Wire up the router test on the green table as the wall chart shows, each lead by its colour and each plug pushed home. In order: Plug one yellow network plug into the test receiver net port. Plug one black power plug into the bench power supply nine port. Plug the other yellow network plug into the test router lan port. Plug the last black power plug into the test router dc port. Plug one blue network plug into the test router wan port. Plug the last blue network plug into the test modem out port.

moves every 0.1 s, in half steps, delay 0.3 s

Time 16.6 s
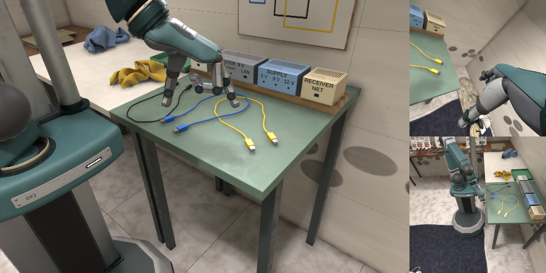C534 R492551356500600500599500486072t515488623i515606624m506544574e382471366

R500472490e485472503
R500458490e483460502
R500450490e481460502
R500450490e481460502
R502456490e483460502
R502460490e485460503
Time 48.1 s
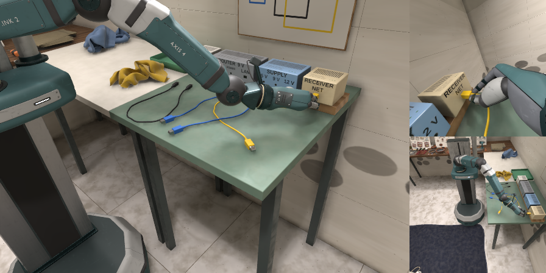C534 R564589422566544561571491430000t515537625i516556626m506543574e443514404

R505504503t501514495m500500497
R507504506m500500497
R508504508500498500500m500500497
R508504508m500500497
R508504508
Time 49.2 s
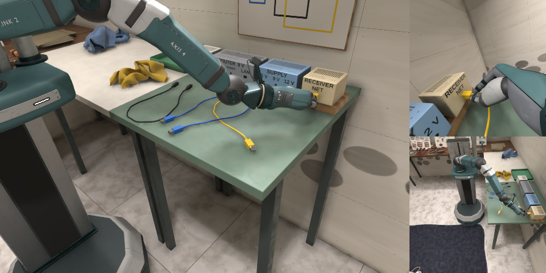C534 R564588422566543561571491430000t514538624i516555626m506544565e443515404

R502506499500500500500
R501506494
hold
R501504496
R501504496
hold
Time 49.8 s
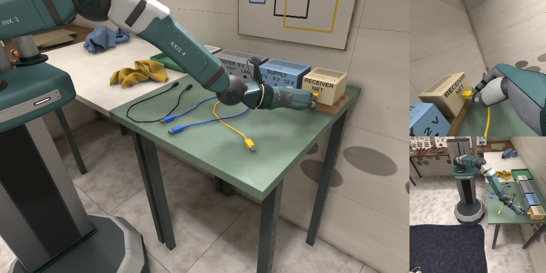C534 R564588422566543561571491430000t515538624i516555626m506545563e443514404

R501504496
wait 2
Rt501512496i502486495
Rt501503498i501496497m500499504
R501504496t500494500i499510500m500500506
Rt500491500i499511499m500499509
R499502496t499491500i499511499
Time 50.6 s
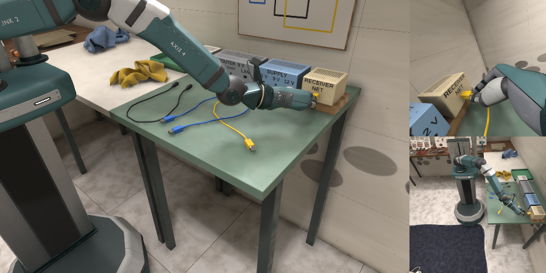C534 R564589422566544561571491430000t515538624i516554626m506545563e443514404

R499500498t499495500i499505500
Rm500500502
hold
Ri500499500
hold
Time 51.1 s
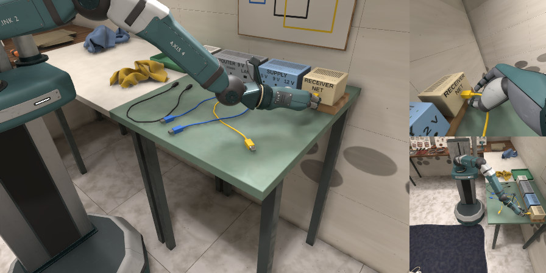C534 R564588422566544561571491430012t515528624i515566625m506543573e442514404

hold
Rt501505500i501494500
R505504495
Ri500494500
Rt500504500i500494500
Ri501494500
Rt500504500i501494499
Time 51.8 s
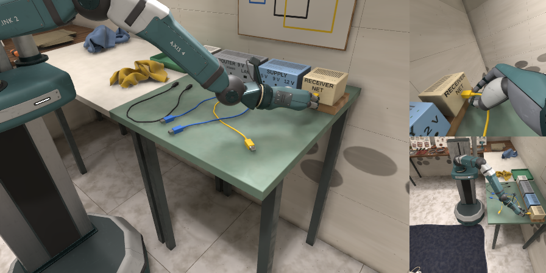C534 R564589422566544561571491430005t515532624i516561626m506543574e442514404

Rt500504500i500499499
Rt500504500
Rt499500500i500498500
R501502496t500504498i501492498m500500499
R503502497t501509497i502487496m500500497
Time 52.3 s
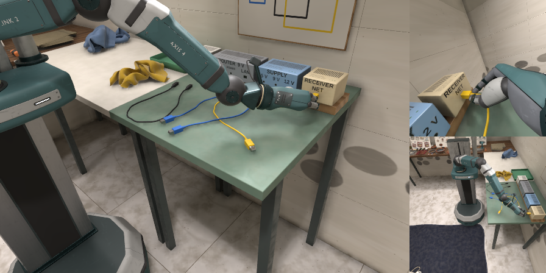C534 R564589422566544561571491430000t515537624i516556626m506543574e443514404

R506504501t502513496i503484494
R507504504t501512496m500500497
R508504508m500500497
R512504511500498500500m500500497
R512504511m500500497
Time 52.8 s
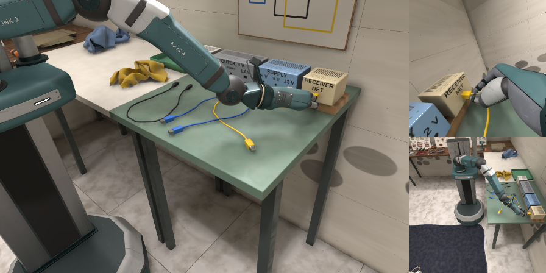C534 R564589422566544561571491430000t515538624i516555626m506543572e443514404

R512504511m500500497
R511504513500498500500
Rm500500497
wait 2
R507504506m500501498
R502504499500500500500
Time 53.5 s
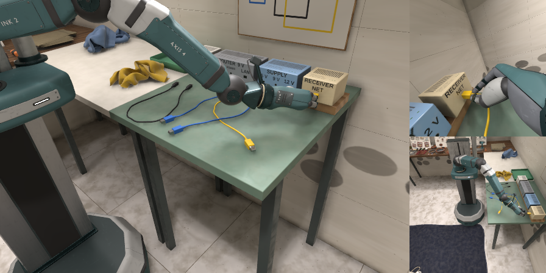C534 R564588422566544561571491430000t514539624i516555626m506544566e443515404

R501506496
R501506496
R501504496500500500500
R501504496
R501504496
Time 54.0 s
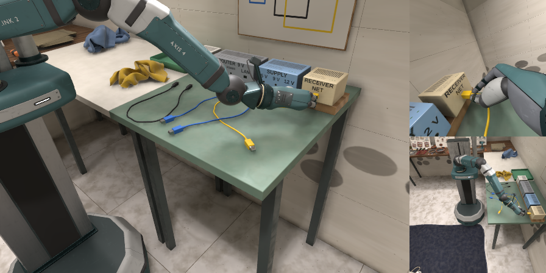C534 R564589422566544561571491430000t514539624i517555626m506545563e443514404

hold
hold
Rt501510497i501488496m500500501
Rt501502499i500497498m500498503
Rt500494500i499507499m500500506
R500504498t500491500i499511499m500499506
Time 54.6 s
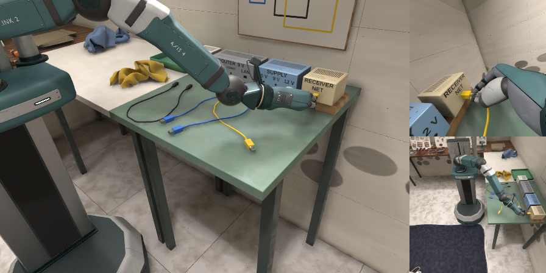C534 R564589422566544561571491430000t515538624i517554626m506545563e443514404

R500502498t500491500i499511500
R500500498t500495501i499506501m500500502
Rm500500502
Rm500500502
Ri500499500m500500502
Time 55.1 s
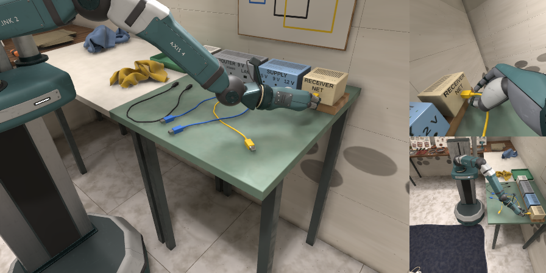C534 R564589422566544561571491430010t515529624i515565625m506543570e443514404

Rm500500502
R501502496m500500502
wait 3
R505504497t500507500i501494500
hold
Rt500507500i501494500
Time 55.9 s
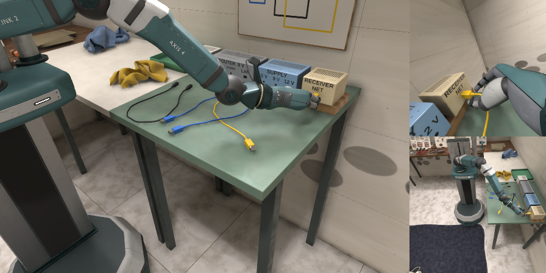C534 R563588422566544561571491430011t515528625i515566626m507543574e442513404

R503502497t500506500i500494500
Rt500506500i500494500
Rt500506500i501494500
Rt500503499i501496499
Rt501511496i502488496m500500499
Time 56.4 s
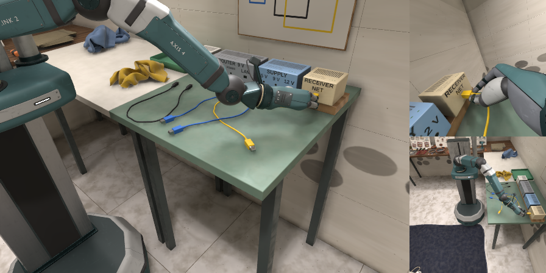C534 R564588422566544561571491430000t515536625i516558626m507543574e442514404

Rt501516494i502483494m500500497
Rt501513496i502487496
Rt500509497i501490497m500500497
R506504501m500500497
R509504504500498500500m500500497
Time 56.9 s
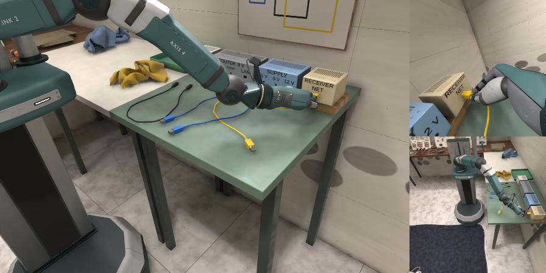C534 R564588422566543561571491430000t515539625i516555626m507543572e442514404

R511506507t501510497i502490497m500500497
R512506509t502511497i502488496m500500497
R514506512t502513496i502487495m500500497
R515506514500498500500t502514496i502486495m500500497
R515506516t503515495i503485495m500501498
R517506516500498500500t503516494i503483494m500501498
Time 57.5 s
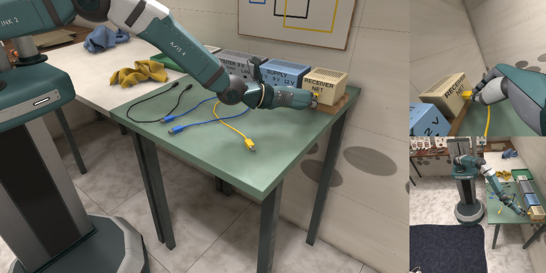C534 R564588422566543561571491430000t514539625i516555626m507543567e443515404

Rm500501499
Rm500501499
hold
hold
R511508513
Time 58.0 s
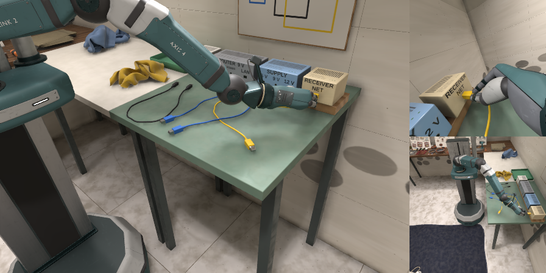C534 R564588423566544562571491430000t514540625i516555626m507544563e443515404

R508508508500500500500
R505508503
R502506500500500500500
R501506496
R501508494502500500500
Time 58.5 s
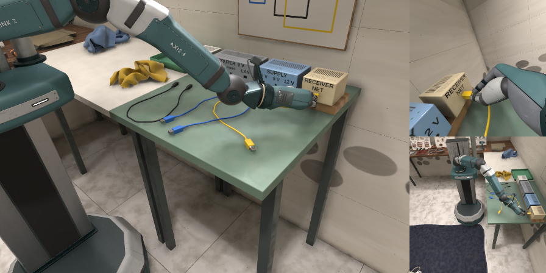C534 R564588422566543562571491430000t514539625i516555626m507545563e443515404

hold
R503506497500500500500
hold
hold
hold
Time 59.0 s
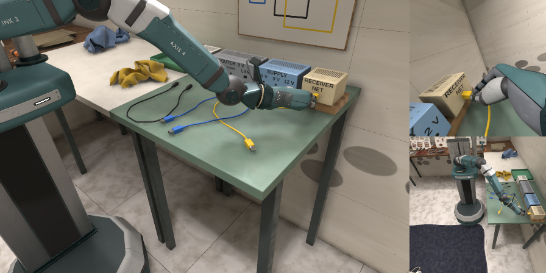C534 R564588422566543561571491430000t515540625i516555626m507545563e443514404

Rt501514496i502486495m500500501
Rt501504498i501496497m500499505
R501504496t500493499i499508499m500498506
Rt500490499i499511499m500499509
R501502496t500489500i499511500
R501500496t500494500i499506500m499500505
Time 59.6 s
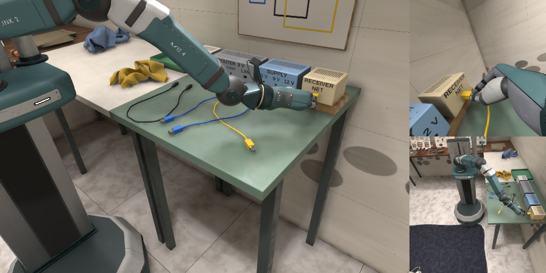C534 R564589422566543561571491430000t515538625i516555626m507545565e443514404

Ri500501500
R501502496m500500501
hold
hold
hold
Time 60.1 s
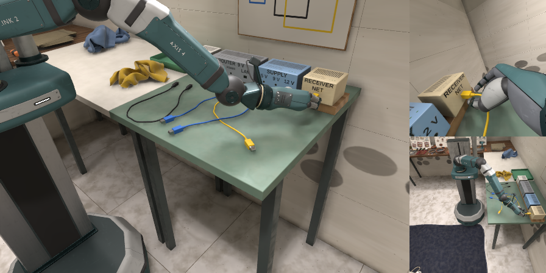C534 R564589422566543561571491430012t515528624i515566625m506543575e442514404

Rt500496500i500504500
R501504496
Rt500497500
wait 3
R495498488
R480490472500502502500
R469472458500504502500
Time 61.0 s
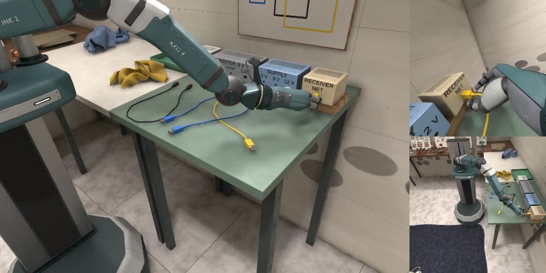C534 R563589422566543561571491430017t515524624i515569625m506543575e442514404

R463452450500506500500
R464446452500506500500
R468450461500504500500
R477462470500504500500
R487476478
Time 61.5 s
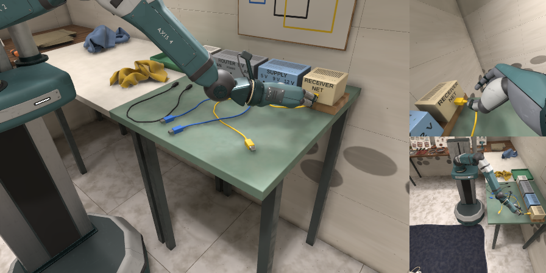C534 R556581414569543558568491427017t515524624i515569625m506543575e440504401

R495490488
R499498494
hold
hold
hold
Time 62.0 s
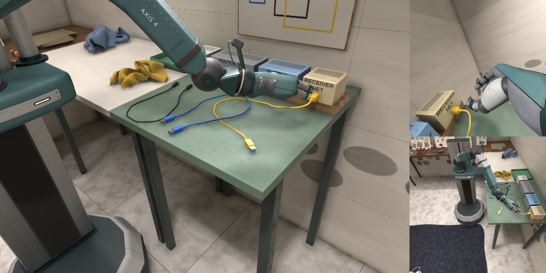C534 R551573409570543557566491425017t515524624i515569625m506543575e435493398

hold
R477502517501496502500t500503500i500497500
R450502537501494502500t502516496i502485496m500500497
R424502560501490502500t500506499i500495499m500500499
R408504572501486502500t501517495i502484495m500500498
R403504579501484502500t500500501i500500501m500500501
R400502583501484502500t501510497i501490497m500500498
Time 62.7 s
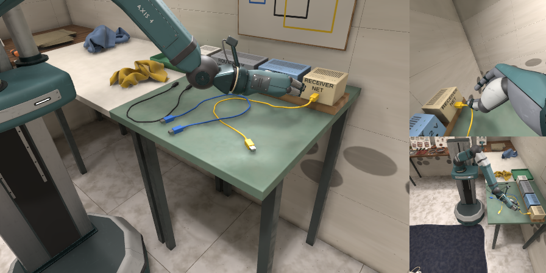C534 R546573413568544558568492427010t516529623i516564624m506544574e433489400

R400502583501482504500t499488503i498511503m500500502
R400502583501482504500t499489503i498511503
R399504585501480504500
R399504585501480504500
R399502585501478504500
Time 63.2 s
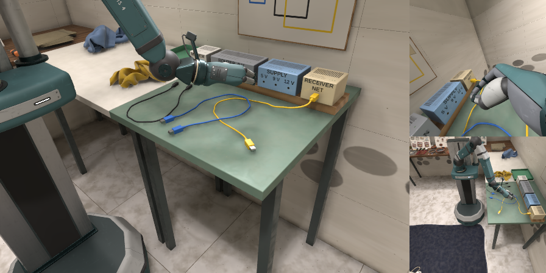C534 R521573433560545567576494436000t516539621i517555622m507543572e424478408

R399502585501478504500
R399502585501476502500
R402508583501476502500
R407530578501476504500
R419554569501478504500
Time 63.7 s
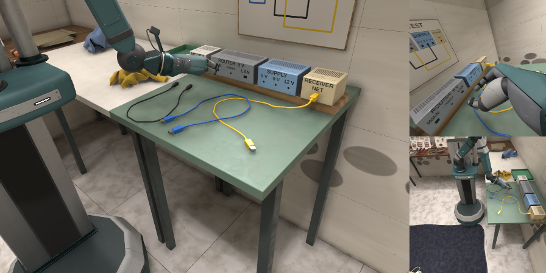C534 R496573453547546575586496448012t515528624i515565625m507544575e415471417

R445572548500484502500
R469574527500490502500
R485558513
R492536506502496500500
R498518501
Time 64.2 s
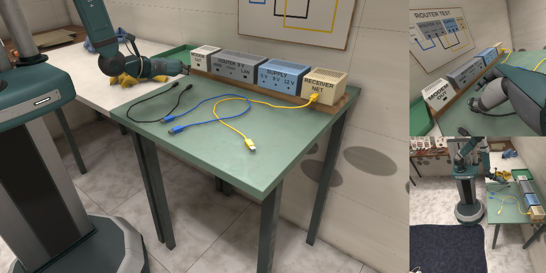C534 R472582474530547583594499466012t515528624i515565625m507544575e414475429

hold
R503502495500500502500
hold
hold
hold
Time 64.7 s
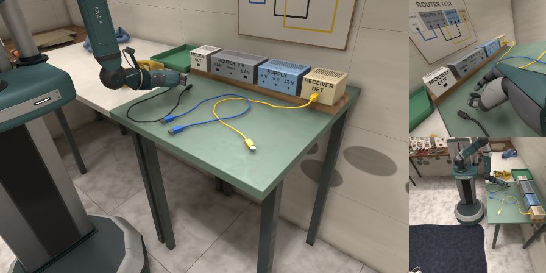C534 R469591477528547584595499469012t515528624i515565625m507544575e418482434

hold
hold
R506502493
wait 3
R524512502
R543524510
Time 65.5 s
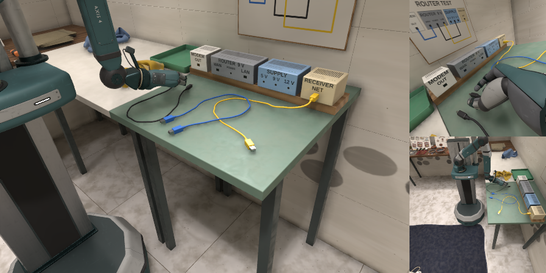C534 R469591476528547584595500469012t515528624i515565625m507544575e418482434

R545532511500500500500
R532532506
R519526498500500500500
R510520494
R506514493
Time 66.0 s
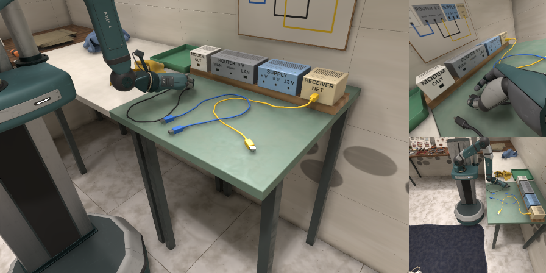C534 R475595479528547583595500468012t515528624i515565625m507544575e421486435

R504510493
hold
hold
hold
R503504495t499506500i500495500
